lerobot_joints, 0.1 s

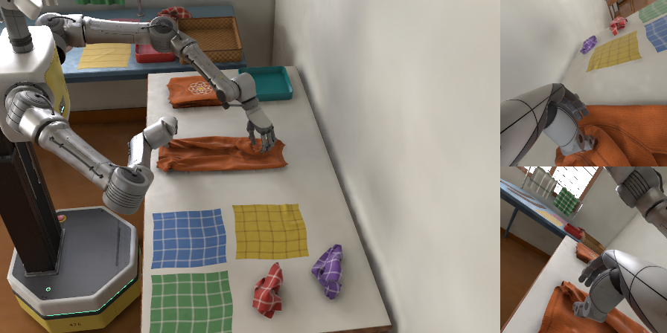R joints 59 57 -88 131 34 -21 30, 461 -3 75, 6 32 -94, 16 93 33, 39, tips 14 23 134, 25 78 135, 6 78 135, -11 79 131. L joints 88 19 -96 57 102 -33 -2, 795 -67 62, 0 0 -100, -59 81 0, 39, tips 14 -23 134, 24 -78 135, 6 -78 135, -11 -79 131. Torso joints 675. Base. Camera 544 -1497 1288, 11 73 -68, 99 -14 2
{"right_j1.pos": 59.5, "right_j2.pos": 57.1, "right_j3.pos": -88.1, "right_j4.pos": 131.5, "right_j5.pos": 34.4, "right_j6.pos": -21.1, "right_j7.pos": 30.2, "right_grip.pos": 38, "right_thumb_x.pos": 14.1, "right_thumb_y.pos": 22.9, "right_thumb_z.pos": 133.9, "right_index_x.pos": 24.6, "right_index_y.pos": 78.0, "right_index_z.pos": 135.4, "right_middle_x.pos": 6.3, "right_middle_y.pos": 78.3, "right_middle_z.pos": 135.4, "right_ring_x.pos": -11.2, "right_ring_y.pos": 78.7, "right_ring_z.pos": 131.4, "left_j1.pos": 87.5, "left_j2.pos": 19.2, "left_j3.pos": -95.8, "left_j4.pos": 57.3, "left_j5.pos": 102.3, "left_j6.pos": -32.5, "left_j7.pos": -1.5, "left_grip.pos": 37, "left_thumb_x.pos": 14.1, "left_thumb_y.pos": -23.3, "left_thumb_z.pos": 133.9, "left_index_x.pos": 24.5, "left_index_y.pos": -78.1, "left_index_z.pos": 135.4, "left_middle_x.pos": 6.3, "left_middle_y.pos": -78.3, "left_middle_z.pos": 135.1, "left_ring_x.pos": -11.2, "left_ring_y.pos": -78.6, "left_ring_z.pos": 131.3, "t1.pos": 675.4, "forward.pos": 0.0, "left.pos": 0.0, "turn_left.pos": 0.0}

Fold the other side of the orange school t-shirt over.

{"right_j1.pos": 58.5, "right_j2.pos": 58.5, "right_j3.pos": -84.5, "right_j4.pos": 135.0, "right_j5.pos": 32.9, "right_j6.pos": -28.6, "right_j7.pos": 36.3, "right_grip.pos": 38, "right_thumb_x.pos": 14.3, "right_thumb_y.pos": 22.7, "right_thumb_z.pos": 134.2, "right_index_x.pos": 24.8, "right_index_y.pos": 78.8, "right_index_z.pos": 135.1, "right_middle_x.pos": 6.4, "right_middle_y.pos": 77.9, "right_middle_z.pos": 135.2, "right_ring_x.pos": -11.2, "right_ring_y.pos": 77.9, "right_ring_z.pos": 131.5, "left_j1.pos": 89.5, "left_j2.pos": 20.4, "left_j3.pos": -96.9, "left_j4.pos": 59.7, "left_j5.pos": 101.0, "left_j6.pos": -32.6, "left_j7.pos": 3.1, "left_grip.pos": 37, "left_thumb_x.pos": 13.8, "left_thumb_y.pos": -23.4, "left_thumb_z.pos": 133.9, "left_index_x.pos": 24.5, "left_index_y.pos": -78.1, "left_index_z.pos": 135.4, "left_middle_x.pos": 6.4, "left_middle_y.pos": -79.0, "left_middle_z.pos": 135.2, "left_ring_x.pos": -11.1, "left_ring_y.pos": -78.5, "left_ring_z.pos": 131.0, "t1.pos": 675.2, "forward.pos": 0.1, "left.pos": 0.0, "turn_left.pos": 0.0}
